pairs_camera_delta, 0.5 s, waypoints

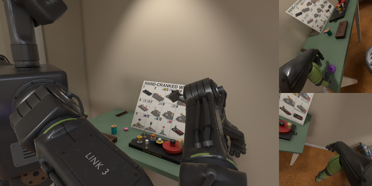R 215 178 498, 0 97 24, 84 -13 52, 96, tips 15 -12 123, 21 106 124, 4 106 125, -13 107 122, -28 104 102. L -363 176 1034, 1 97 24, -98 6 -19, 30, tips 16 -16 107, 16 -78 107, 6 -44 74, -10 -40 66, -21 -39 59. Base. Camera 1264, -1 -97 -24

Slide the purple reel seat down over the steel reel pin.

R: position x=+0 y=+0 z=+0 rotation rx=-0.1 ry=+0.0 rz=+0.1 thumb thumb_x=+0 thumb_y=+0 thumb_z=+0 index index_x=+0 index_y=+0 index_z=+0 ring ring_x=+0 ring_y=+0 ring_z=+0 little little_x=+0 little_y=+0 little_z=+0 | L: position x=-1 y=+52 z=+14 rotation rx=+0.0 ry=+0.4 rz=+0.3 thumb thumb_x=-1 thumb_y=+0 thumb_z=+0 index index_x=+0 index_y=+0 index_z=+0 middle middle_x=+0 middle_y=+0 middle_z=+1 little little_x=+0 little_y=+0 little_z=+0 | base forward=+0 left=+0 turn_left=+0.0
